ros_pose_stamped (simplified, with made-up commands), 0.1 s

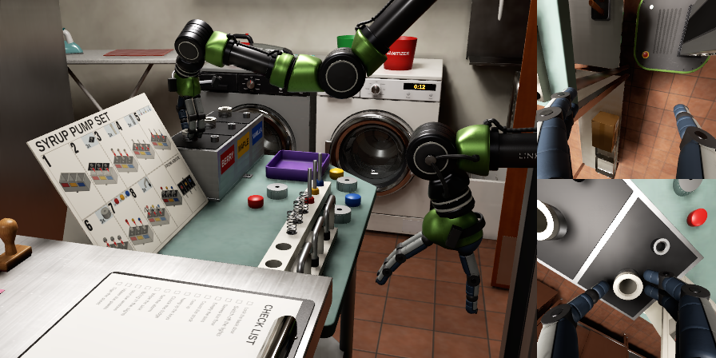R 710 -237 959, -1 1 -100, -67 74 2, 47, tips 0 -32 145, 12 31 146, -12 32 146. L 130 219 846, 25 0 -97, -97 3 -25, 126, tips 0 75 145, 12 -74 147, -12 -74 147. Base. Camera 181 1076 1340, 23 -91 -34, -97 -24 -1
right_pose: {position: {x: 0.7099, y: -0.2368, z: 0.9586}, orientation: {x: 0.360, y: -0.933, z: -0.006, w: 0.006}}
right_gripper: {position: 0.0467}
right_thumb: {thumb_x: 0.0000, thumb_y: -0.0325, thumb_z: 0.1446}
right_index: {index_x: 0.0115, index_y: 0.0310, index_z: 0.1460}
right_middle: {middle_x: -0.0115, middle_y: 0.0318, middle_z: 0.1463}
left_pose: {position: {x: 0.1305, y: 0.2186, z: 0.8458}, orientation: {x: -0.692, y: 0.711, z: -0.089, w: 0.091}}
left_gripper: {position: 0.1261}
left_thumb: {thumb_x: 0.0000, thumb_y: 0.0752, thumb_z: 0.1454}
left_index: {index_x: 0.0115, index_y: -0.0740, index_z: 0.1466}
left_middle: {middle_x: -0.0115, middle_y: -0.0740, middle_z: 0.1466}
base: {forward: 0.0000, left: 0.0000, turn_left: 0.000}

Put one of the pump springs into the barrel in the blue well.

right_pose: {position: {x: 0.7065, y: -0.2354, z: 0.9718}, orientation: {x: 0.360, y: -0.933, z: -0.006, w: 0.005}}
right_gripper: {position: 0.0477}
right_thumb: {thumb_x: 0.0000, thumb_y: -0.0333, thumb_z: 0.1456}
right_index: {index_x: 0.0115, index_y: 0.0314, index_z: 0.1460}
right_middle: {middle_x: -0.0115, middle_y: 0.0322, middle_z: 0.1463}
left_pose: {position: {x: 0.1305, y: 0.2185, z: 0.8458}, orientation: {x: -0.692, y: 0.711, z: -0.089, w: 0.091}}
left_index: {index_x: 0.0115, index_y: -0.0741, index_z: 0.1465}
left_middle: {middle_x: -0.0115, middle_y: -0.0741, middle_z: 0.1465}
base: {forward: 0.0000, left: 0.0001, turn_left: 0.000}
